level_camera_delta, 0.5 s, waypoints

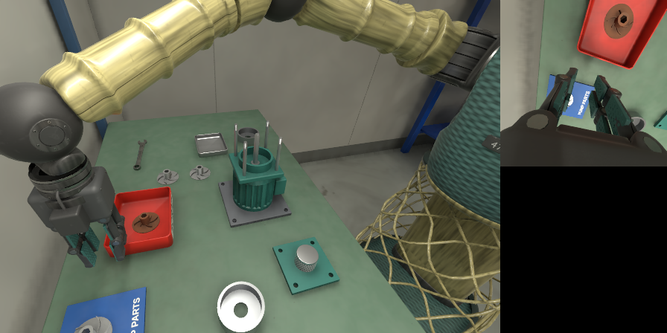R -230 368 241, 1 100 1, 96 -1 29, 32. Camera 1234, 3 61 79, 100 -5 0

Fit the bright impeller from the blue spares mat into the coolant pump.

R499518402499500501500
